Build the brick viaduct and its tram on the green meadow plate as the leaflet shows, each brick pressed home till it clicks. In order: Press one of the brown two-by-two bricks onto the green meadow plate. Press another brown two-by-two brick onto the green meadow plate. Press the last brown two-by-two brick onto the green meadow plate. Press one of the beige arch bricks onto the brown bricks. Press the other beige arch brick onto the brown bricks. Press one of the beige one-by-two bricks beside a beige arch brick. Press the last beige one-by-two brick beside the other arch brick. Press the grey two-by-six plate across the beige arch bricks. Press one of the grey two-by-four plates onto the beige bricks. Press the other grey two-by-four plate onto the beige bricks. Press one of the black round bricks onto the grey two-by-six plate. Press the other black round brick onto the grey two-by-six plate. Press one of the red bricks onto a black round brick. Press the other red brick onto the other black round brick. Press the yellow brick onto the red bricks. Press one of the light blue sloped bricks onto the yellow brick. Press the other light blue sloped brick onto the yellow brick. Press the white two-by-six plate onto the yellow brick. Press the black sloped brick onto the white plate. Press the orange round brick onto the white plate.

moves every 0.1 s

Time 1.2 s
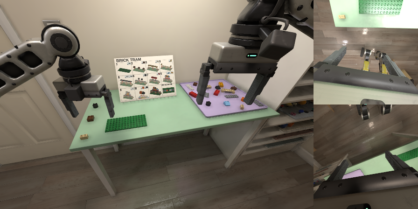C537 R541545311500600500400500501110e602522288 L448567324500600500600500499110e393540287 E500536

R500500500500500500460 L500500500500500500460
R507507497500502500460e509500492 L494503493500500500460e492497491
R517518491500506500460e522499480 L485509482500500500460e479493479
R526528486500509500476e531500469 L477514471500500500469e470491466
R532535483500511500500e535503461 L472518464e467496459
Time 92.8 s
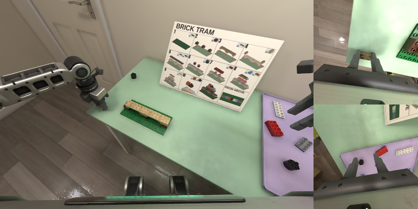C553 R599577293500600500547500588046e629527227 L435616333500600500590500456030e388551279 E499553

L500492500
L500478500e497489501
L500472500500496500500e496486501
L502478499500489500500
L507484500500480500500
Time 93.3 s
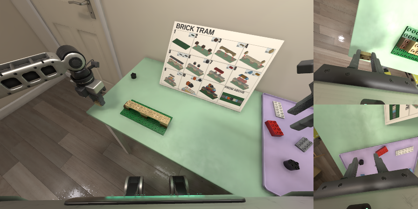C553 R599577292500600500547500588046e629527227 L435606333500600501593500464030e387547279 E499553

L513486501500473500500
L520487501500469500500
L524489501500466499500
L525491501500464499500
L526493501500463500500
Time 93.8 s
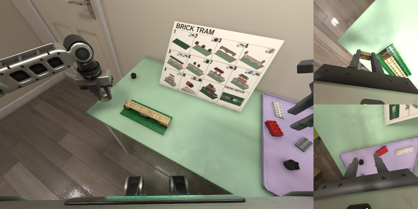C553 R599577293500600500547500588046e629527227 L446599333500600501598500522030e392548285 E499553

L527494501499463500500
L527494501500463499500e518502515
L526496501500465499500e516501513
L524499501500469500500
L518504501500474500500
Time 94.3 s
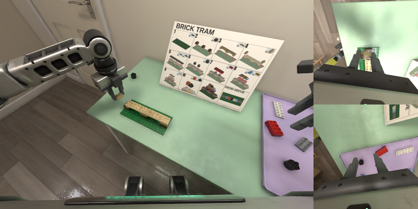C553 R599577292500600500547500588046e629527227 L460597334500600500564500577030e401549292 E499553

L511509500500480500500
L505510500500488500500
L502507500500495500500
L500504500
L500502500
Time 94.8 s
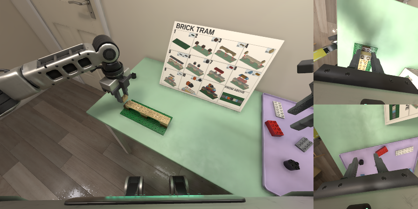C553 R599577293500600500547500588046e629527227 L463601334500600500547500588030e404552293 E499553

hold
hold
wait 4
L500503501
L500507503500500499500
L500512502
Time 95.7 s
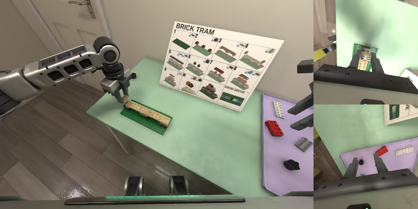C553 R599577293500600500547500588046e629527227 L463602334500600500547500588030e404553293 E499553

L500514501
L501512499
L501509499
L501506500
L500504500
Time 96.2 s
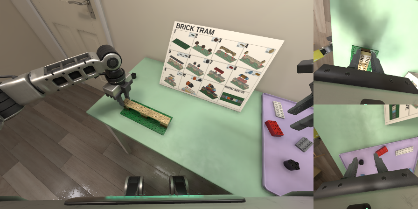C553 R599577293500600500547500588046e629527227 L464608334501600500547500588030e405555292 E499553

L500504500
L500505500
R500500500 L500507500
L500507500
hold
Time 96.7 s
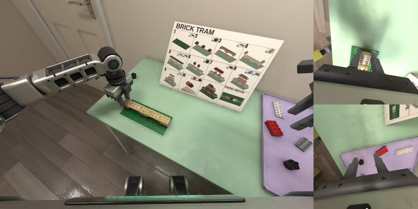C553 R599577293500600500547500588046e629527227 L464609335501600500547500588030e405556292 E499553

hold
L500503499
L500501499
L500500500
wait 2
R514504493 L500500500500500500516
R529509485500501500500 L500497499
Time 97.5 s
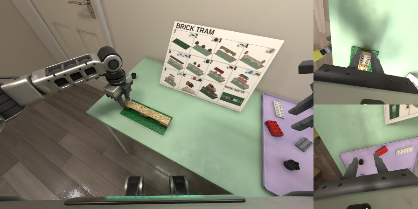C553 R601578291500600500547500588046e629527225 L464609334501600500547500588032e405556292 E499553

R541513479500502500500 L498484499
R546515477 L495470497
R548516476500502500500 L482467488e481484492
R548516476e491496474 L468471479e468482481
R547516476500502499500e492499480 L460477473
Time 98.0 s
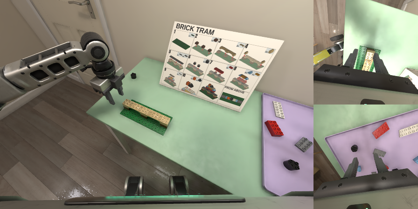C553 R625586279499600500550501587046e624523207 L456596329501600500547500588046e397550288 E499553

R547517476500502499500e493498484 L458480471
R547518476e495498489 L456483470
R547518476500502500500e497500493 L456484470
R547519477e499503497 L456486470
R546520477500502499500e501505501 L455487470
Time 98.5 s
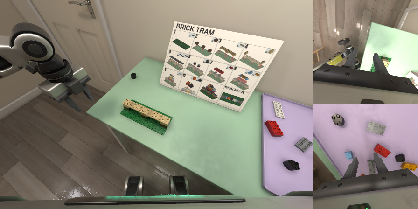C553 R651596266499600500553500585046e622523202 L432586313501600500547499588046e378541267 E499553

R545519478500502499500 L455487470
R542518480 L456487469
R534515484500501500500 L456488469
R525511488 L456489470
R514506494500501499500 L460490474500500501500
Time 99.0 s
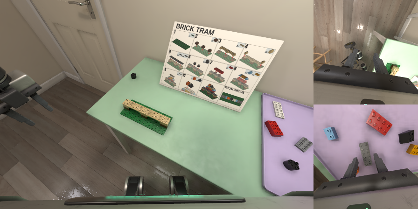C553 R671605256499600500555500584046e624526207 L408580297501600500547499588046e369529236 E499553

L467492478
R500500500 L481496487
hold
hold
hold
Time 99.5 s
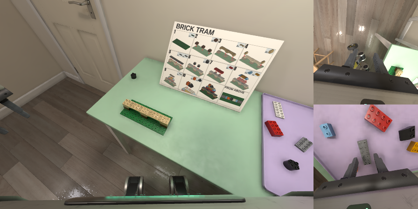C553 R672605255500600500555500583046e624526207 L399578291500600500547500588046e370524225 E499553

hold
R500509499
R501518497
R501521498 L500500500
R500519500e502508504
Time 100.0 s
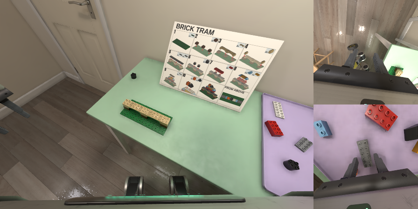C553 R673612254500600500556500583046e625527209 L399578291500600500547500588046e370524225 E499553

R500514501e502507504
R500509500
hold
hold
hold
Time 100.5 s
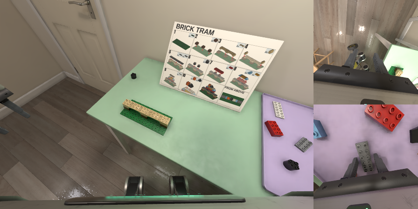C553 R673616254500600500556500583046e625529210 L399578291500600500547500588046e370524225 E499553

R500500500500500500460
R500500500500500500460
R500500500500500500460
R500500500500500500490
R499491500500500500490
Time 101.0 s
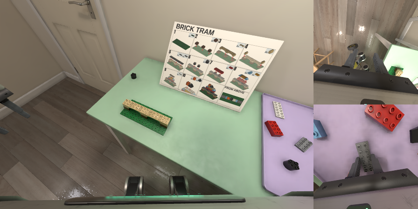C553 R673616254500600500556500583031e625529210 L399578291500600500547500588046e370524225 E499553

R499476501500500500490
R488469506
R470475514
R456484521e494494487
R451491523500499501500
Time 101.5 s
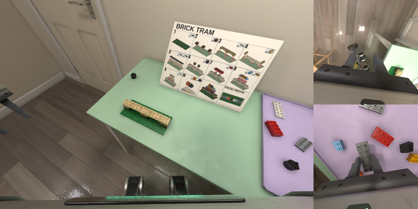C553 R658603261501600500555499583031e623525204 L399578291500600500547500588046e370524225 E499553

R450495524500499501500
R449497524
R449497525500499500500e503501507
R449496524e504502509
R449496524e506503514
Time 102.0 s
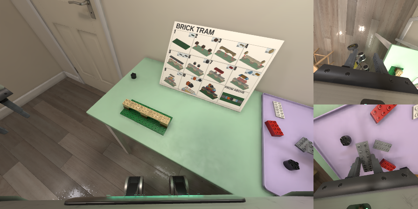C553 R631601274501600500554500584031e623523205 L399577291500600500547500588046e370524225 E499553

R449497524500499501500e508503520
R449497524e509506523
R449497523e509508528 Le500503500
R449497522
R448497521500499500500
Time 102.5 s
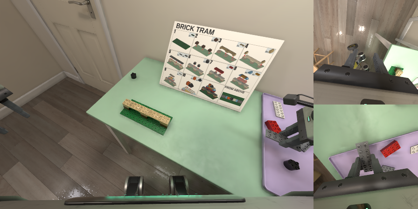C553 R603599287500600500553500585031e628527220 L399577291500600500547500588046e370524225 E499553

R448497521
R448498520500499501500
R448498519
R447498519
R447498518500499500500
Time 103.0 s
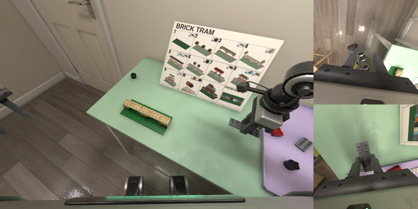C553 R574598298500600500552500586031e628533247 L399577291500600500547500588046e370524225 E499553

R447498518e483508560
R447499517e475507560
R446498517
R446499515500499501500
R446499515
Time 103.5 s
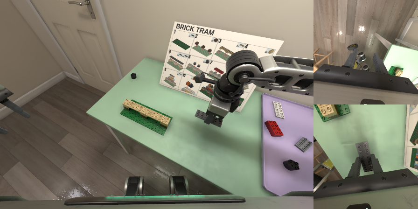C553 R545597307500600499550500586031e614538279 L399578291500600500547500588046e370524225 E499553

R446500514501499500500
R445500513501499500500
R445499513e451501536
R446499514500499501500
R446499514
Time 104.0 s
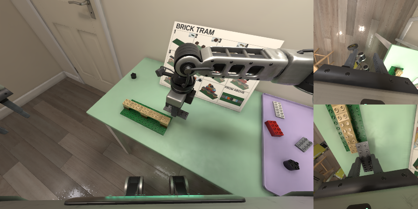C553 R515597314500600499549500587031e589541300 L399578291500600500547500588046e370524225 E499553

R446499513
R447500513501499500500
R449502513
R459506510
R474510507500499501500
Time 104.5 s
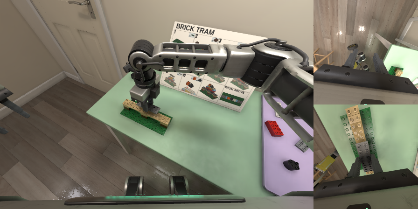C553 R490599321501600500548500588031e562542308 L399578291500600500547500588046e370524225 E499553

R487511504
R495509502
R499505500
hold
hold
hold
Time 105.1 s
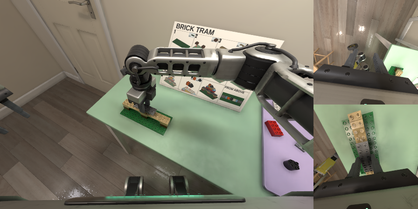C553 R488602321500600500548500588031e558544308 L399577291500600500547500588046e370524225 E499553

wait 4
R500504500
R499507499501499500500
R499507499
R500504500500500500500
R500503501
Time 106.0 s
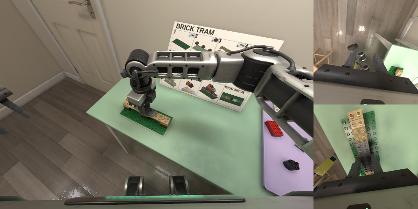C553 R487604321500600500547500588031e558545308 L399577291500600500547500588046e370524225 E499553

R500503500
R500506500
R500511500
R500517500
R500521500
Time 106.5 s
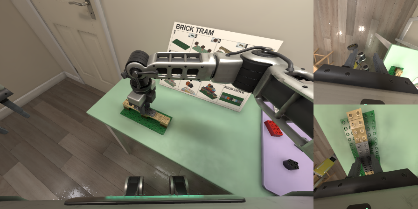C553 R487606322500600501547499588031e558546308 L399578291500600501547500588046e370524225 E499553

R500520500
R500518500
R500512500
R500505499
R500504499
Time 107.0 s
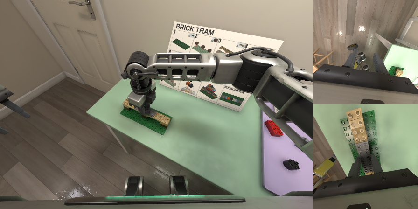C553 R487606321500600501547499588031e558546308 L399578291500600500547500588046e370524225 E499553

hold
R500503500
hold
R500503500499500500515
hold
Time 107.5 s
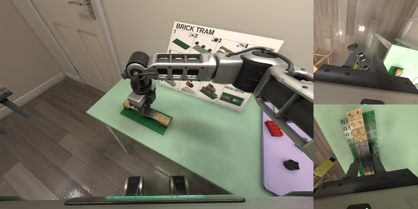C553 R487606321500600500547500588046e558546308 L399577291500600500547500588046e370524225 E499553

hold
R500501499
R501498499
R503486499500501500500
R508474498500503500500
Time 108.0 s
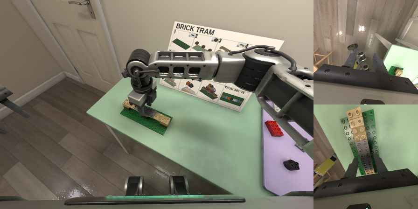C553 R488603321500600500548500588046e559545308 L399577291500600500547500588046e370524225 E499553

R525477495500506500500
R543487492500509500500
R552495490500511500500
R553499489500511500500
R553501489499511499500
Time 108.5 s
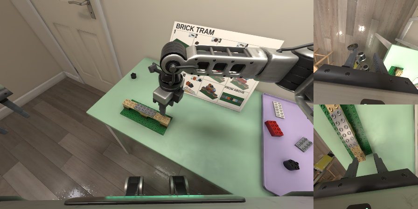C553 R512597316499600501563500578046e581542304 L399577291500600500547500588046e370524225 E499553

R554501489499511499500
R554501489499511500500
R553501489500511500500
R553501489500511499500
R553501490500511499500
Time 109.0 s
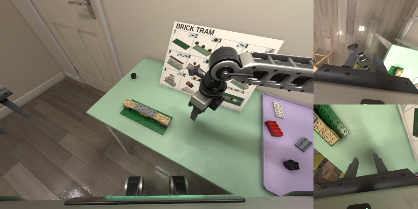C553 R541598310500600501578500563046e607541287 L399577291500600500547500588046e370524225 E499553

R552501490499510500500
R552501489499510500500
R553501487500511500500
R552501486500511500500
R551501484500511499500
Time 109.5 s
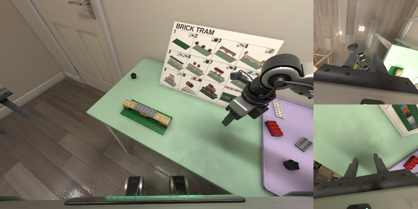C553 R570598303499600500589500546046e625536260 L399577291500600500547500588046e370524225 E499553

R551501483500511499500
R551501481499511500500
R550502479499511500500
R549502478500511500500
R548502476500510500500e498489452
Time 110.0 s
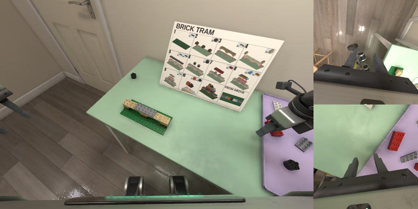C553 R597599291499600500596501526046e629528231 L399577291500600500547500588046e370524225 E499553

R547502474500510499500
R546502473500511499500
R545503470500511500500
R544503469500511500500
R543503468499511500500e488494468
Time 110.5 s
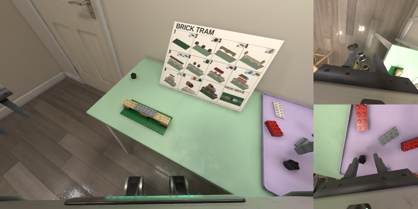C553 R622600276500600500600500506046e624522209 L399577291500600500547500588046e370524225 E499553

R542503467499511500500e488496472
R540503465500511500500e487494475
R539503464500511499500e487495477
R539503463500511499500e488498480
R539503463500510500500e490499484
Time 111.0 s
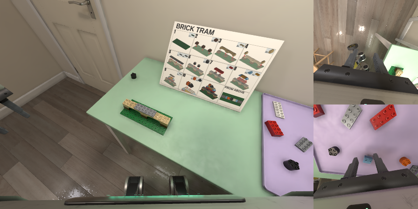C553 R644602256500600500599500485046e617520195 L399577291500600500547500588046e370524225 E499553

R539504463500510500500e492500488
R539503463500511499500e494502491
R538503463500511499500e495504492
R538503462500511500500e499506497
R539503463499511500500e502508501
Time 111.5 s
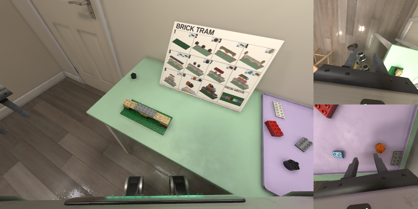C553 R665604235500600500594500465046e614522191 L399577291500600500547500588046e370524225 E499553

R538503463499511500500
R537504465500510500500
R535504467500510499500
R528502473499508499500
R521501480499506499500
